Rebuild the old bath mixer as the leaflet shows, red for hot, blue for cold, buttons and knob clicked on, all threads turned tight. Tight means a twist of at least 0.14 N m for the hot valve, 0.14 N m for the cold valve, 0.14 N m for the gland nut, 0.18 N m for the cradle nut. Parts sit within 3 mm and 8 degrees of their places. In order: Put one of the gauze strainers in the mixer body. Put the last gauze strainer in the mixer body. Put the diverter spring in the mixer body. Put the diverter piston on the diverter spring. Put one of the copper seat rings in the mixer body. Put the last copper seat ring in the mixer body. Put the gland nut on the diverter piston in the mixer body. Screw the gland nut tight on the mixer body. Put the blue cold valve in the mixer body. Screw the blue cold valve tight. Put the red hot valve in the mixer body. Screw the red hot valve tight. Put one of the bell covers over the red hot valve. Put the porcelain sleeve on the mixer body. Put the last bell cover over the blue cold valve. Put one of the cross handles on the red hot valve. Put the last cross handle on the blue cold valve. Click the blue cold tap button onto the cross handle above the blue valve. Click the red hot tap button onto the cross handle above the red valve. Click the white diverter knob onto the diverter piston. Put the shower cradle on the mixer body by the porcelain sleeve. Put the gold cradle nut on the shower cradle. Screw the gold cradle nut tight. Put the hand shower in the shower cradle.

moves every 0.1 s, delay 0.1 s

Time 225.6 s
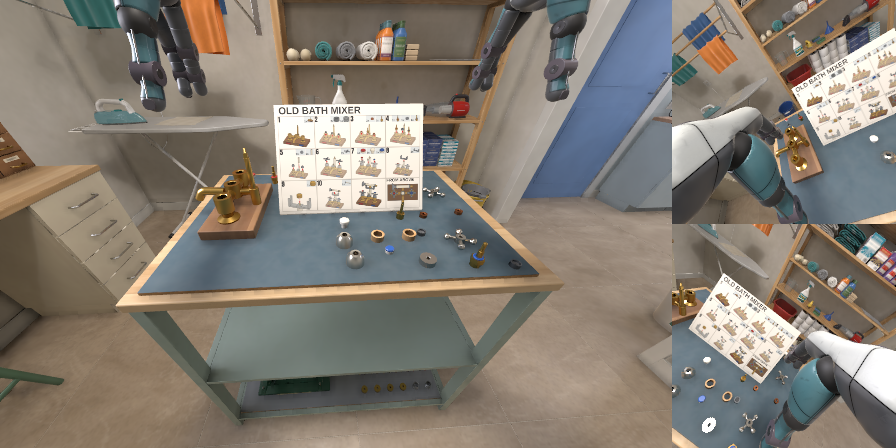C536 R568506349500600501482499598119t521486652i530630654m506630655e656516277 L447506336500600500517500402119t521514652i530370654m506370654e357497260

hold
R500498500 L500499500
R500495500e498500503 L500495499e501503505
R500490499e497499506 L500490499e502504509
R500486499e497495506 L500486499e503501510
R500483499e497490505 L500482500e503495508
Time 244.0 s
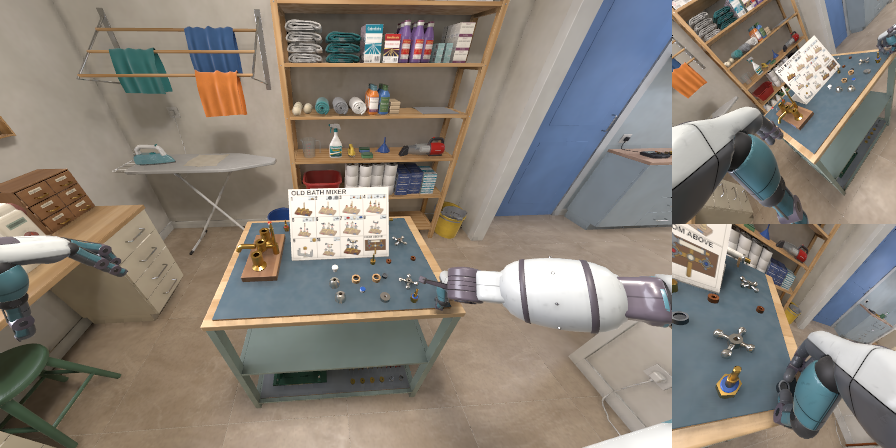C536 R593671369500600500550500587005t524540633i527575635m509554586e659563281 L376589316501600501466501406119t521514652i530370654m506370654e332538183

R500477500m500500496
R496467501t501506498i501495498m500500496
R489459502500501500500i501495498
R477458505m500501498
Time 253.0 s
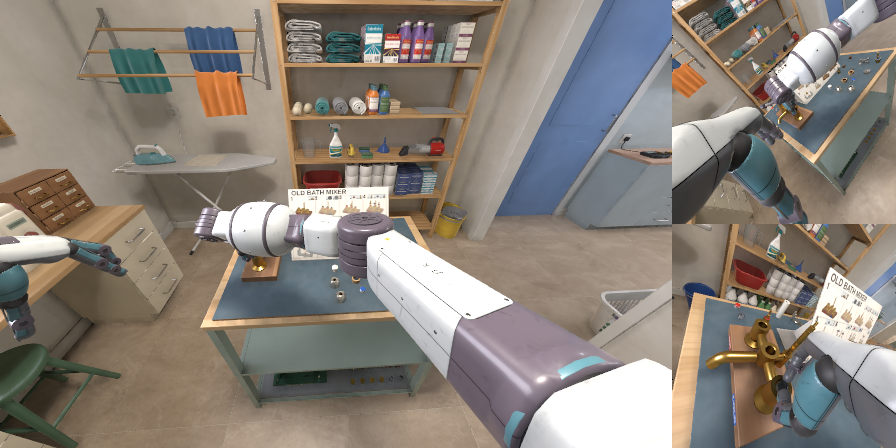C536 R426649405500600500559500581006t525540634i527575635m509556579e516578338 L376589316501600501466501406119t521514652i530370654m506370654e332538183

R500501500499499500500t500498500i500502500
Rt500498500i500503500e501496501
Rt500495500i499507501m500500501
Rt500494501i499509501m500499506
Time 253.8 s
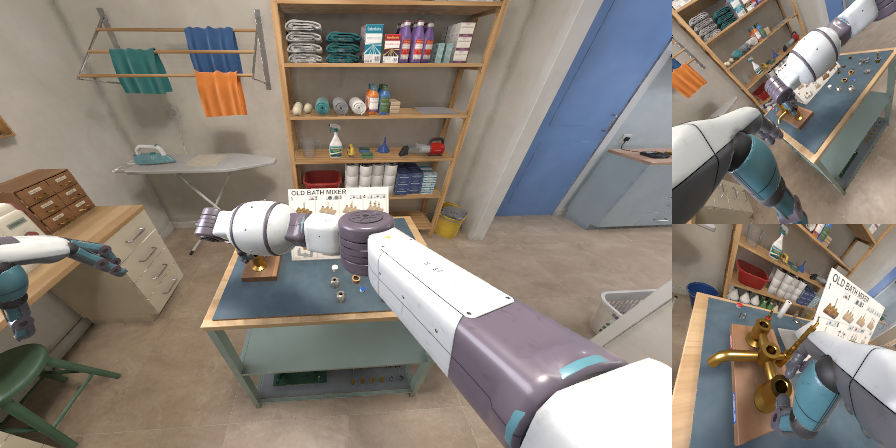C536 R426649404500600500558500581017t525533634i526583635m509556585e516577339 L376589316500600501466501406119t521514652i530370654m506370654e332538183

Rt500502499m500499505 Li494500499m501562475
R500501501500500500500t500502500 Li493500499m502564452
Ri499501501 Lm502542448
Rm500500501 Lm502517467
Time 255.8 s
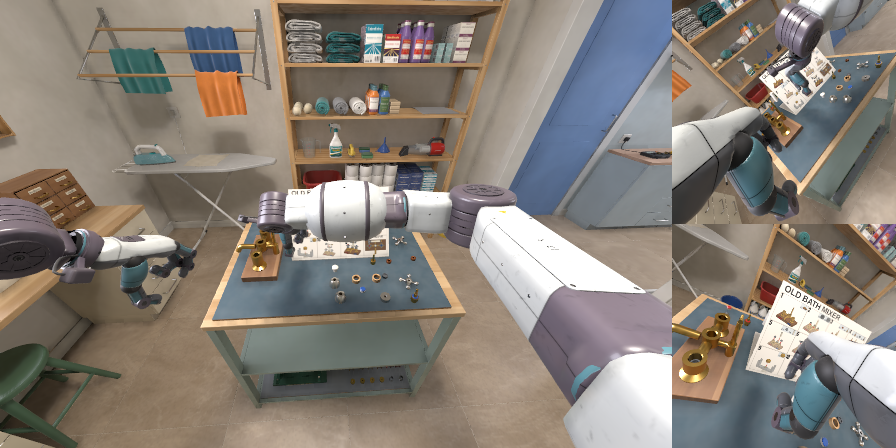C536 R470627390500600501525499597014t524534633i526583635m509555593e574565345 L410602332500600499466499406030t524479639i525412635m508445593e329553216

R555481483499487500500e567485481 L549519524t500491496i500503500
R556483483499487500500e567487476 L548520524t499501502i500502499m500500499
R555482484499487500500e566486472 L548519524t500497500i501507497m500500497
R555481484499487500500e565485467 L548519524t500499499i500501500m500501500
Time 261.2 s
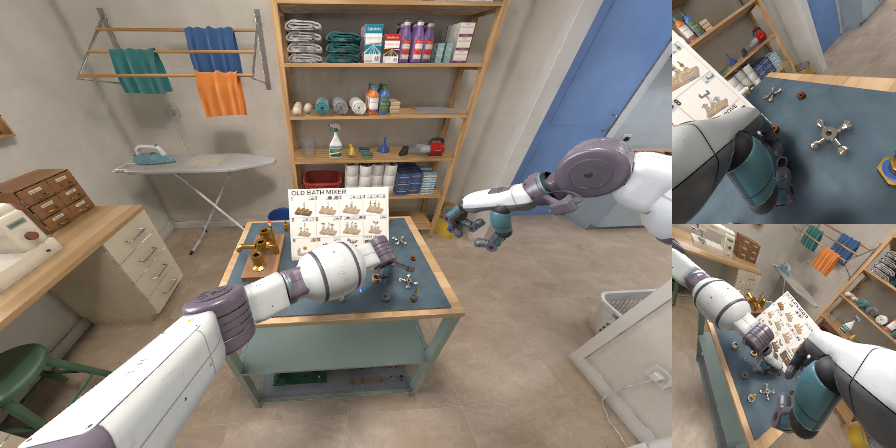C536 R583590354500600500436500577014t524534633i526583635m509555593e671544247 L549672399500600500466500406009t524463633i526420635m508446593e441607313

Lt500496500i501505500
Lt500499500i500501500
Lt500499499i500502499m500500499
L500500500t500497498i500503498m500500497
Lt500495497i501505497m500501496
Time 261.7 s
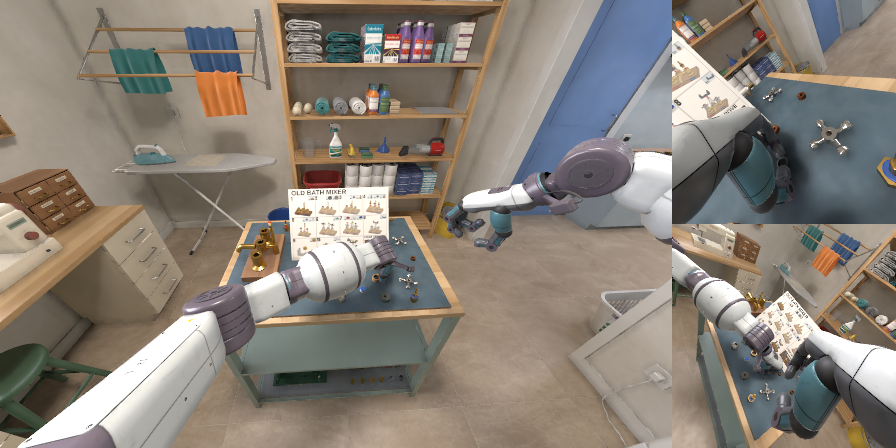C536 R583590354500600500436500577014t524534633i526583635m509555593e671544247 L549672399500600500466500406006t524461633i526423636m508446593e441607313

Lt500496498m500500496
Lt501495499i501505498m500500496
Lm500500496
Lm500500496
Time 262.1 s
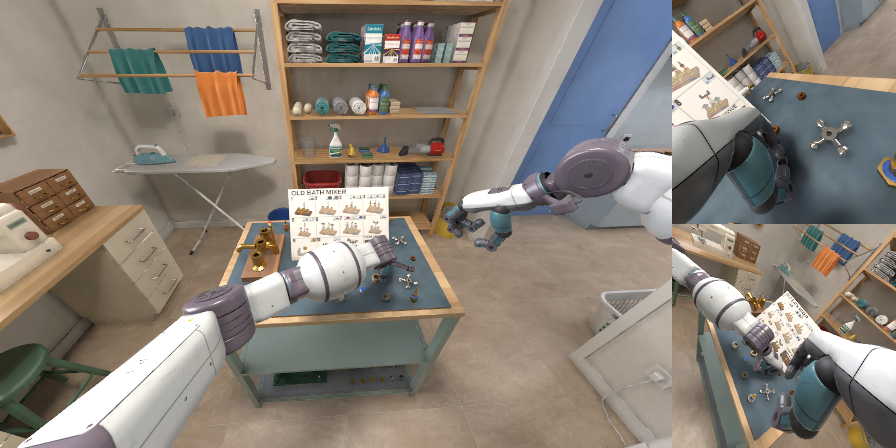C536 R583590354500600500436500577014t524535633i526583635m509555593e671544247 L549672399500600500466500406004t524460632i527424635m508446589e441607313

Lm500500496
L500500500
L500497500m500500496
L499491501
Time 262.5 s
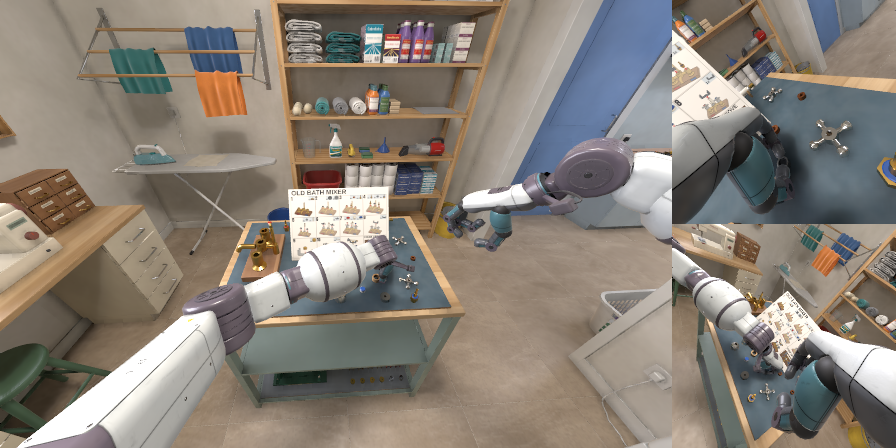C536 R583590354500600500436500577014t524534633i526583635m509555593e671544247 L549672399500600500466500406004t524460633i527424635m509446583e441607314

L497482502
L491474503m500499498
L479470507500501500500e478485506
L466471512e470483505
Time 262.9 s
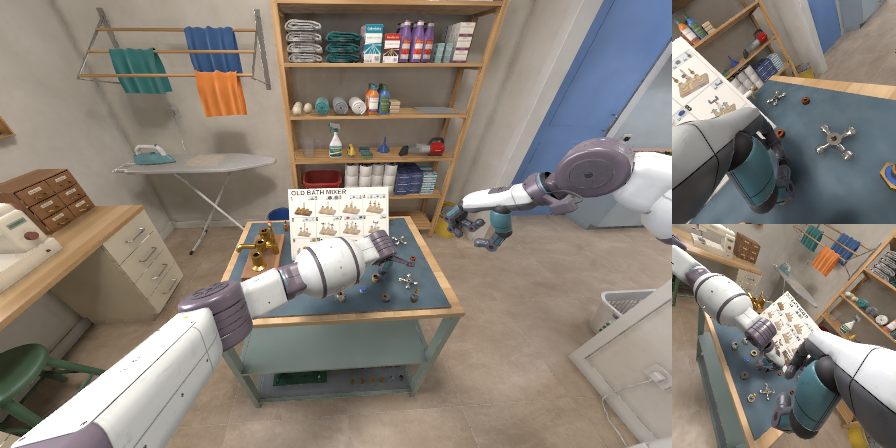C536 R583590354500600500436500577014t524534633i526583635m509555593e671544247 L547665399500600500466500406004t525460633i527425635m509446580e439604314

L457473515499502500500e464483503
L453474516e463484501
L451476517499502500500e463484499
L451476518500503500500e464484498
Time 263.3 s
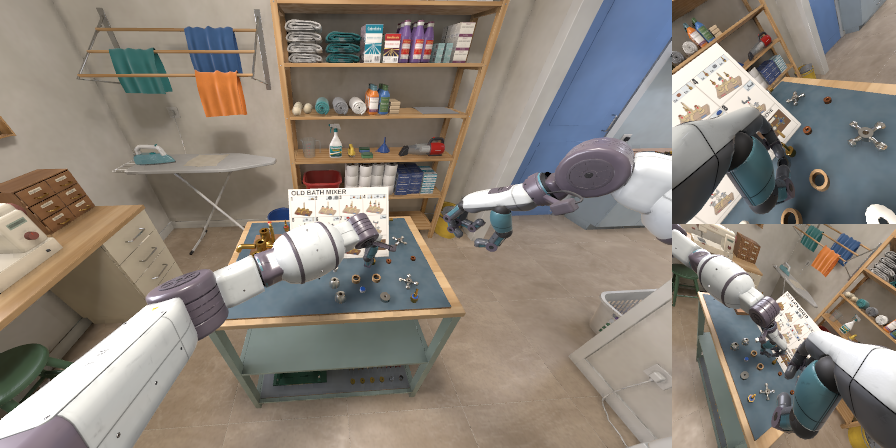C536 R583590354500600500436500577014t524534633i526583635m509555593e671544247 L531654405500600500464500407005t525460633i527425635m509445579e425598316

L450477517e465484496
L450478517499502500500e467485496
L450478517499502500500e469485495
L450479518499502500500e471485495
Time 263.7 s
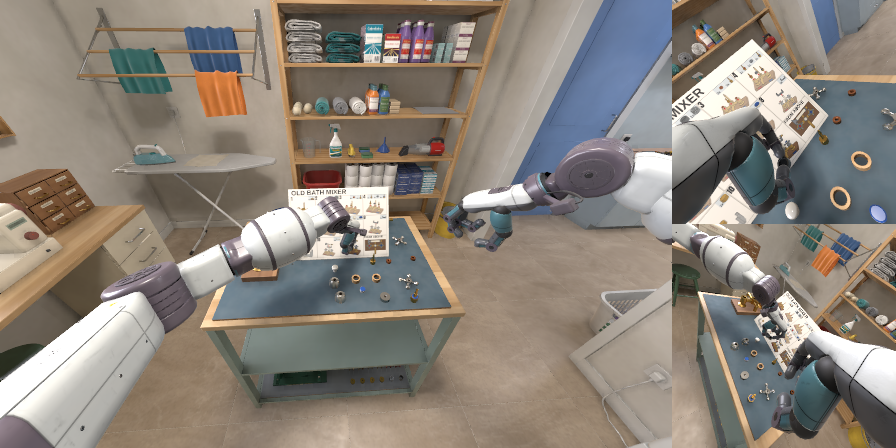C536 R583590354500600500436500577014t524534633i526583635m509555593e671544247 L511644412500600501461500408005t525460633i527425635m509445579e411591315

L450478518500502500500e472484494
L450478517e475484494
L450479517500501500500e476485493
L450478517
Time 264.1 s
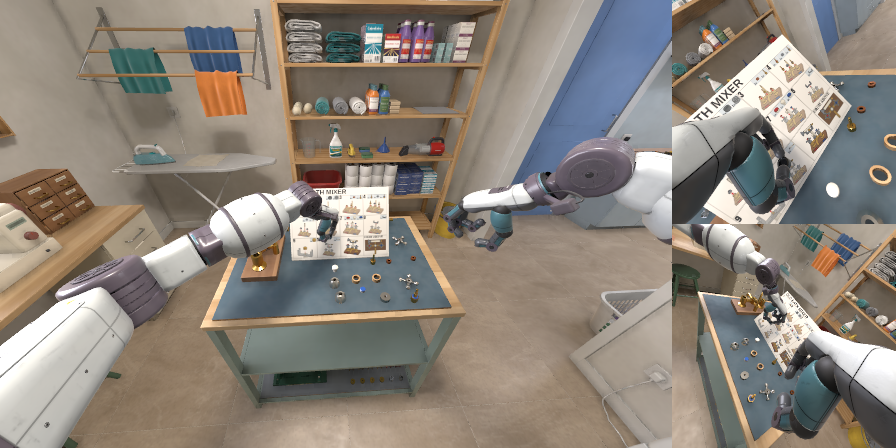C536 R583590354500600500436500577014t524534633i526583635m509555593e671544247 L491635419500600500459500409005t525460633i527425635m509445579e400585313

L449480517499501500500
R500500500 L450478517
L450478518500501500500
L450479517
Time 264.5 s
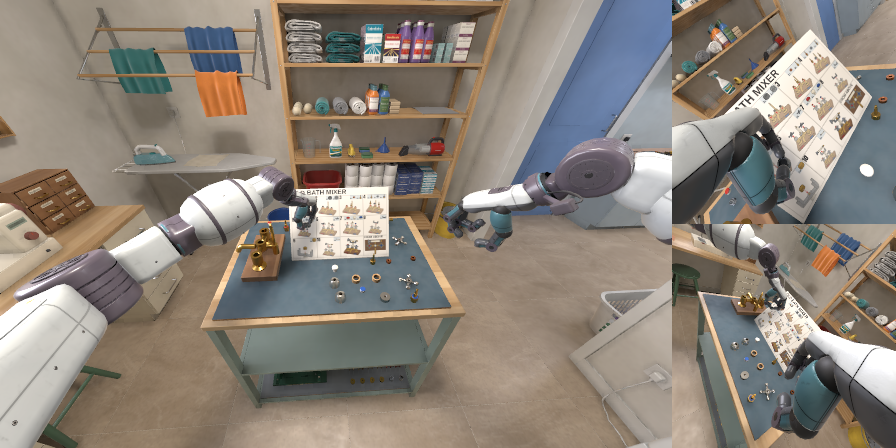C536 R583590354500600500436500577014t524534633i526583635m509555593e671544247 L471626426500600500457500410005t525460633i527425635m509445579e392580310

L450478517e487484497
L450478517e489482499
L449479518500501500500
L450482518
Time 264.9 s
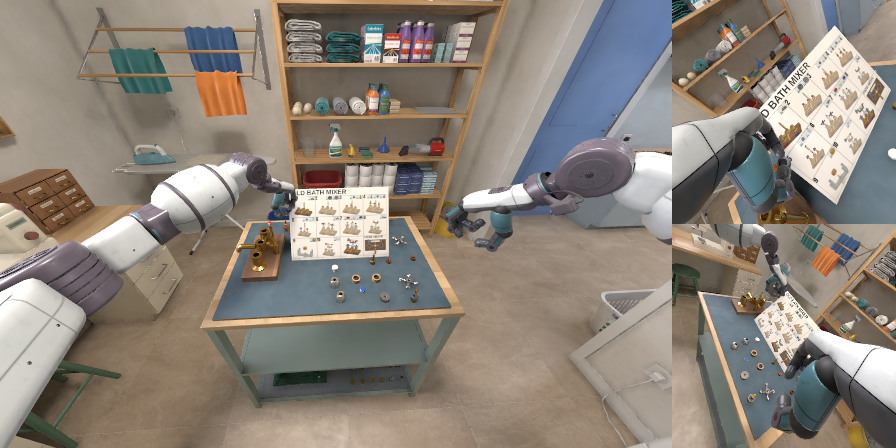C536 R583590354500600500436500577014t524534633i526583635m509555593e671544247 L450617433500600500457500410005t525460633i527425635m509445579e387574309

L449483518
L450489517
L458506514
L469526510
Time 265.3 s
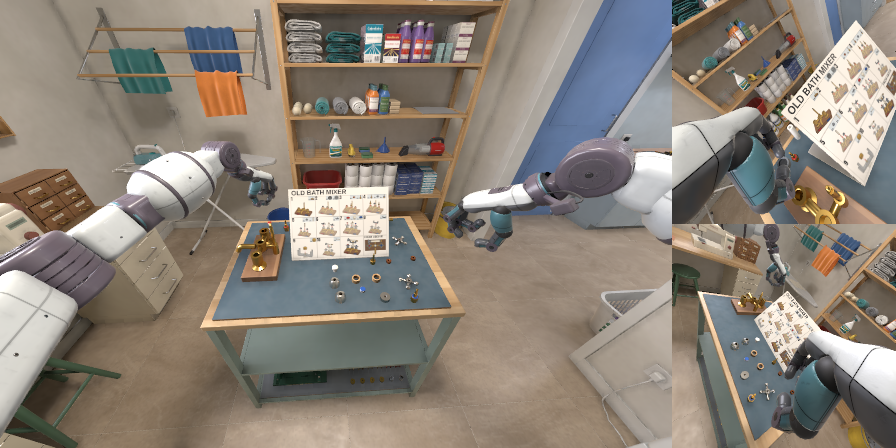C536 R583590354500600500436500577014t524535633i526583635m509555593e671544247 L430611440500600500456500410005t525460633i527425635m509445579e386569310

L484545505e506515500
L494552503e506520499
L500552500e507521498
L501549499e508522498
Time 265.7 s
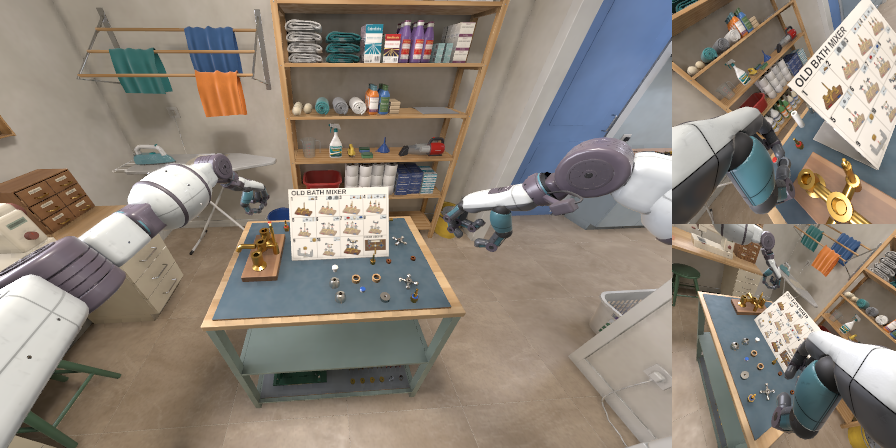C536 R583590354500600500436500577014t524534633i526583635m509555593e671544247 L421625444500600500456500410005t525460633i527425635m509445579e388574310

L500537500e507516499
L501528500501501500500
L501520499
L500510500
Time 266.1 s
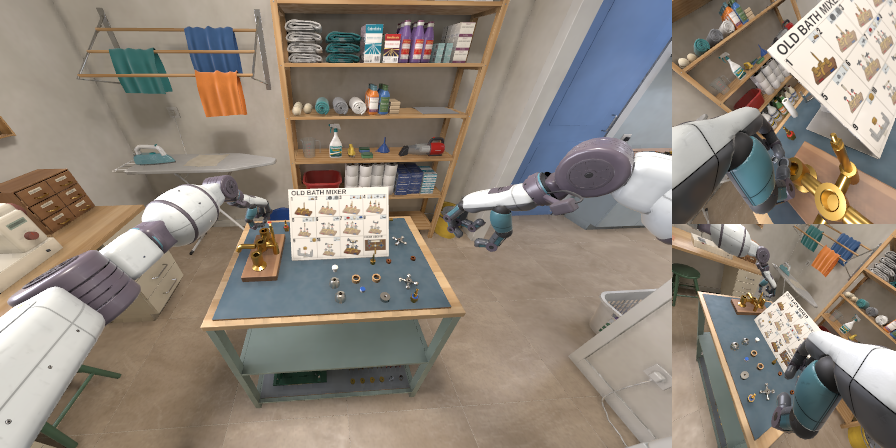C536 R583590354500600500436500577014t524535633i526583635m509555593e671544247 L421642444500600500456500410005t525460633i527425635m509445579e392581310

L499504500
hold
hold
Lt501495497i501504499m500499499
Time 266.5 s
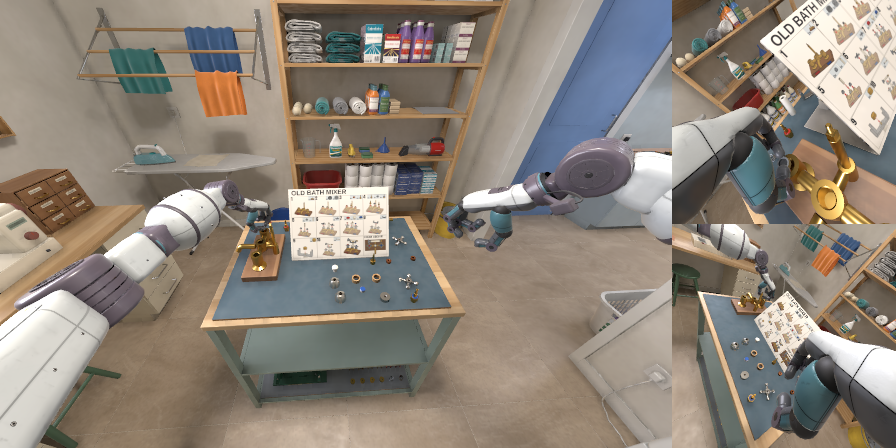C536 R583590354500600500436500577014t524535633i526583635m509555593e671544247 L421645444500600500455501411005t525460633i527425635m509445579e392583310

hold
L501502501
L501504502
L502506503
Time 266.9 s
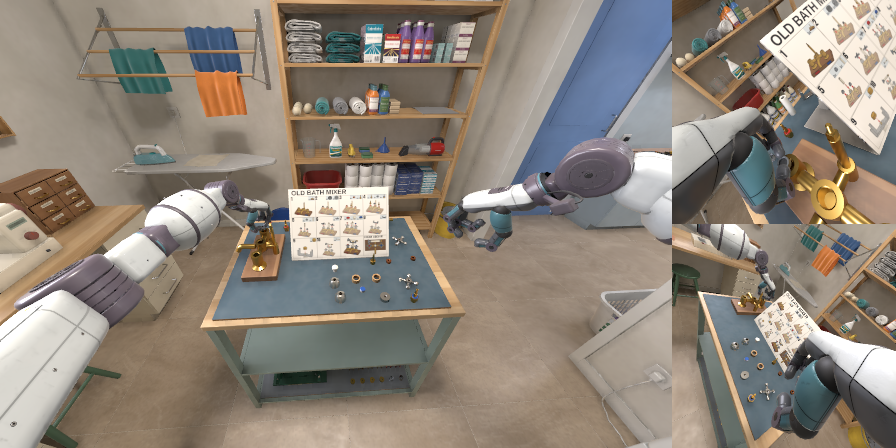C536 R583590354500600500436500577014t524535633i526583635m509555593e671544247 L421645444500600501455501411005t525460633i527424635m509444578e392583310

L501505502
L501504501
L500504500
L500504500
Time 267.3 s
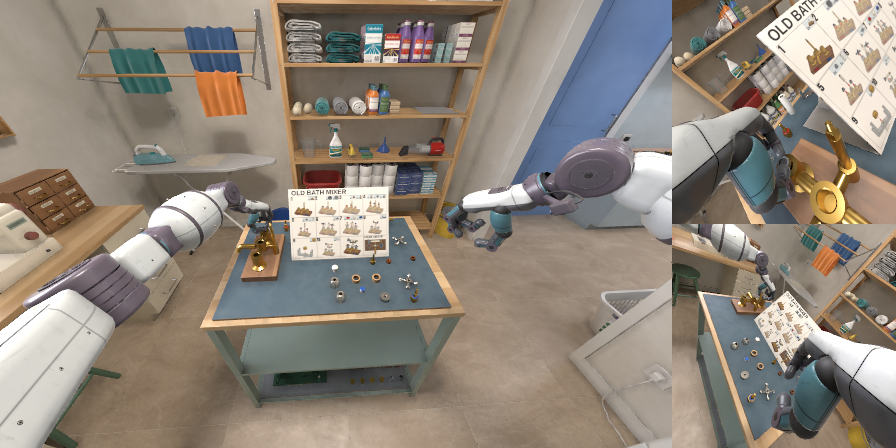C536 R583590354500600500436500577014t524534633i526583635m509555593e671544247 L422647444500600500455500411005t525460633i527424635m509444578e394583310

L500504500
hold
hold
hold
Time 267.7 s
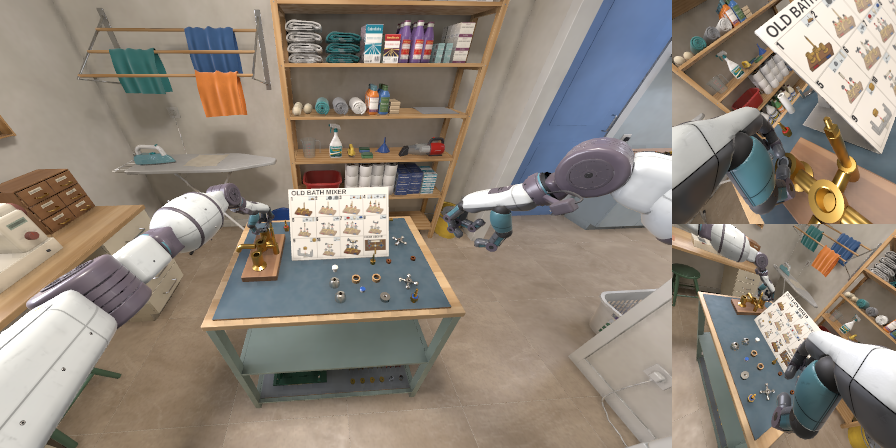C536 R583590354500600500436500577014t524535633i526583635m509555593e671544247 L422648445500600501455501411005t525460633i527425635m509444578e395584311

L500499500
L500498500
hold
L499499500
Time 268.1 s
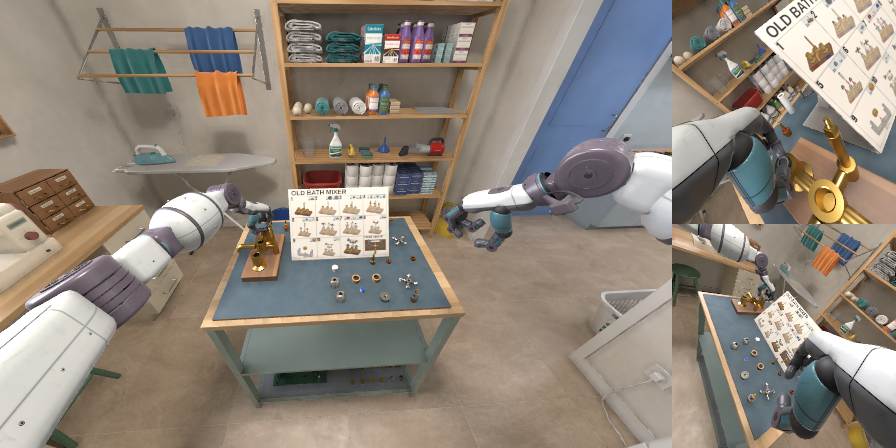C536 R583590354500600500436500577014t524534633i526583635m509555593e671544247 L422648444500600501455501411005t525460632i527425635m509444578e394584310

L499501499t500494498i500505498
L499503499
hold
hold
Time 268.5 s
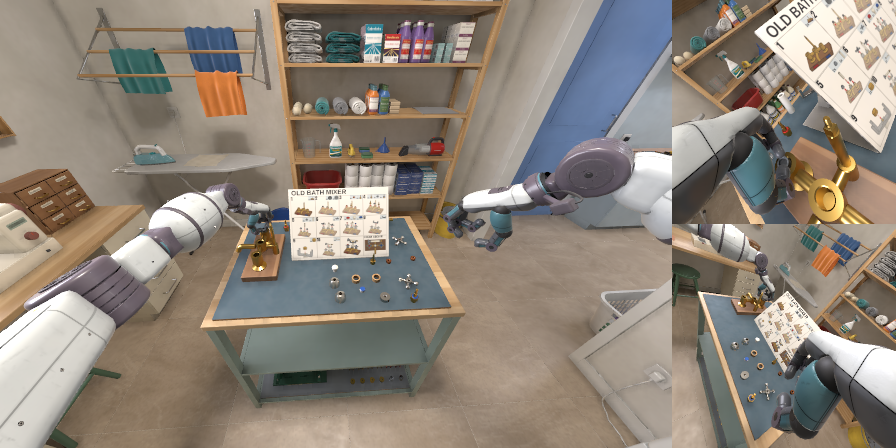C536 R583590354500600500436500577014t524534633i526583635m509555593e671544247 L421648444500600501455501411005t524460633i526425635m509444578e394584310

hold
hold
L500501501499499500500t501497499i501503499
Lt501500500i500501500
L500501500500498500500t500501500i500499500
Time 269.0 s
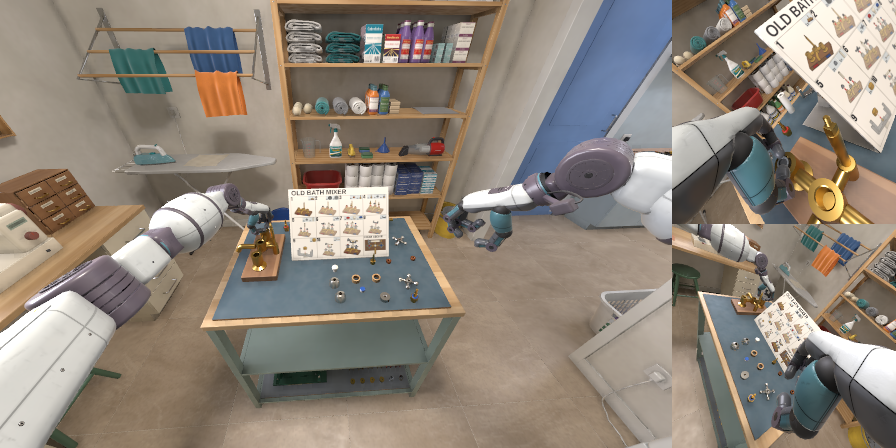C536 R583590354500600500436500577014t524534633i526583635m509555593e671544247 L421648444500600500456500410005t524460633i527425635m509444578e395584311

hold
Lt500501499i500498500
L500500500500499500500t500502500i500497501
Lt500505500i499493501m500500501
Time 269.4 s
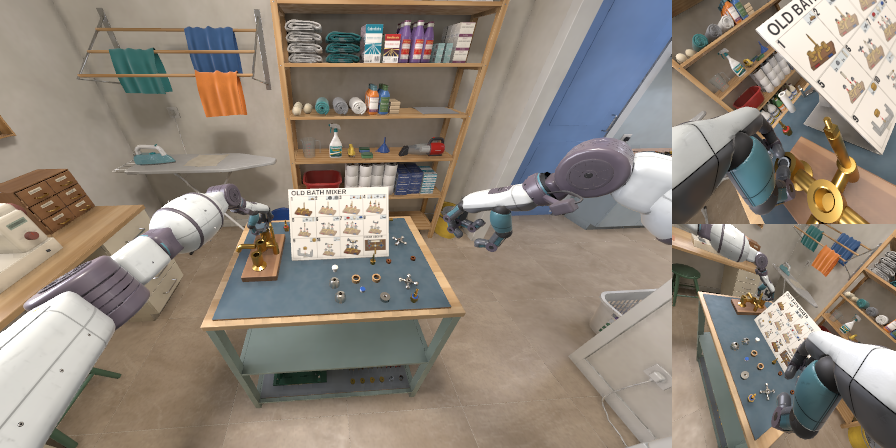C536 R583590354500600500436500577014t524534633i526583635m509555593e671544247 L421648444500600500457500410006t525461633i527424635m509444578e394584310

Li499492500m500501507
Li498492500
L500498501m500500507
L500489501t500502501i499495501m500500507
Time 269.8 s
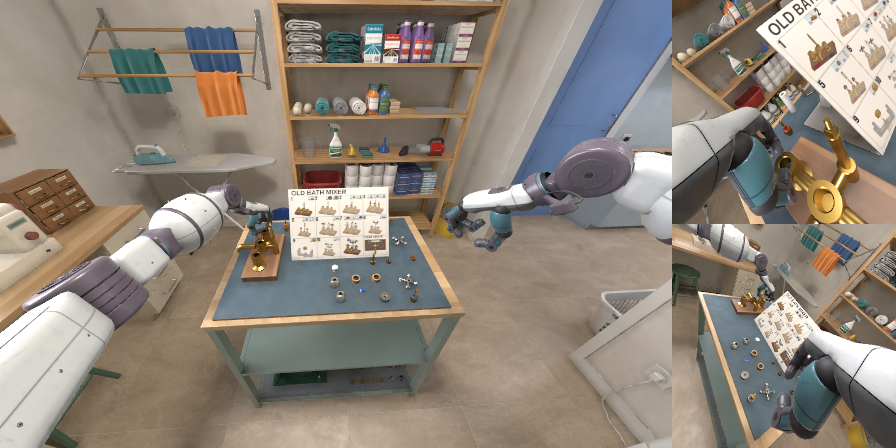C536 R583590354500600500436500577014t524534633i526583635m509555593e671544247 L421648444500600500458500409014t525466633i526417635m509445584e394584310

L500477501i500499500m500500507
L500463500i500501500
L500455499i500503500m500500503e489478501
L500449500e489475502
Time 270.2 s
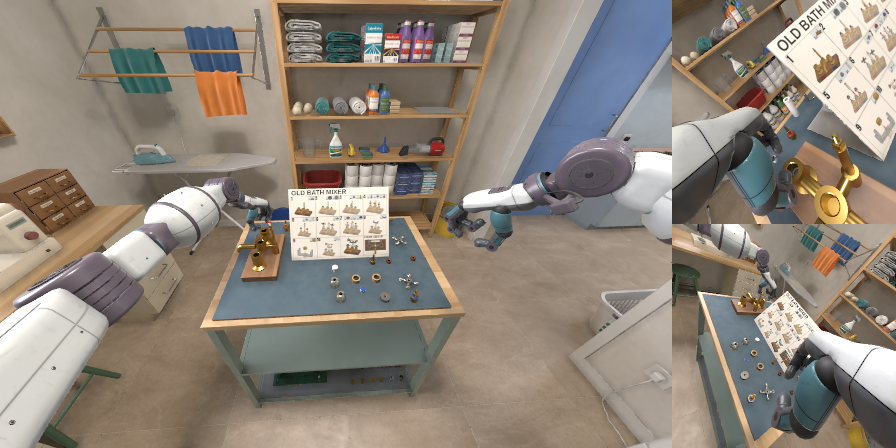C536 R583590354500600500436500577014t524534633i526583635m509555593e671544247 L421640444500600500458501409017t525467634i525414635m508445591e392581310

L500446501e491474503
L500451500
L499456500
L499464500
